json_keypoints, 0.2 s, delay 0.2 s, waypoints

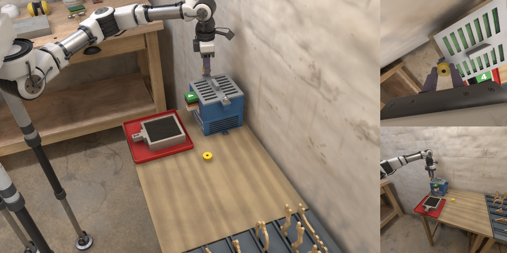R 833 136 181, 0 0 -100, -6 -100 0, 30. Base. Camera 653 -978 865, 7 76 -65, 99 -14 -6
{"arm": {"points": [832.5, 136.4, 300.8, 834.1, 160.9, 180.7, 831.0, 111.4, 180.9]}, "base": [0.0, 0.0, 0.000]}

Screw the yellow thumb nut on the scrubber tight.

{"arm": {"points": [831.5, 136.2, 300.1, 833.5, 155.8, 180.1, 829.2, 116.2, 180.2]}, "base": [-0.4, 0.2, 0.000]}
